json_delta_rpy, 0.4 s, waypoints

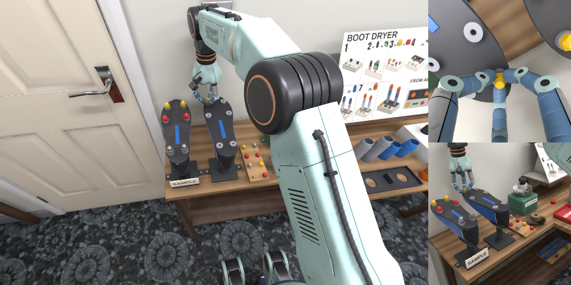R 596 133 201, 0 -1 -100, 89 45 0, 12, tips 0 -14 146, 13 6 146, -12 7 146. Base. Head -9 52. Camera 55 198 647, 61 -10 -79, -16 -99 0

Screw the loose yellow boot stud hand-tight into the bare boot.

{"arm": {"position": {"x": 0.1, "y": 0.0, "z": 0.8}, "rotation": {"roll": 0.5, "pitch": -0.5, "yaw": -51.4}, "grip": 0.00, "thumb": {"thumb_x": 0.0, "thumb_y": 10.1, "thumb_z": -5.0}, "index": {"index_x": -13.7, "index_y": -6.7, "index_z": -7.6}, "middle": {"middle_x": 14.0, "middle_y": -8.3, "middle_z": -7.9}}, "base": {"forward": -0.1, "left": 0.2, "turn_left": 0.0}}
